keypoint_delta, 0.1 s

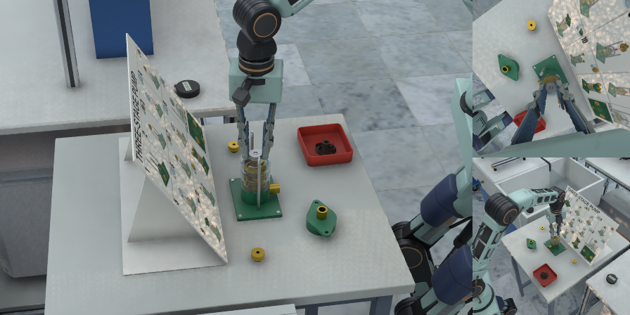R 33 926 1202, 0 100 0, -100 0 8, 25. Base. Camera 1059, 0 62 78, 100 0 0

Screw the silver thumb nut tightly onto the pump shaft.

R500501499484500488516500516 B500500500
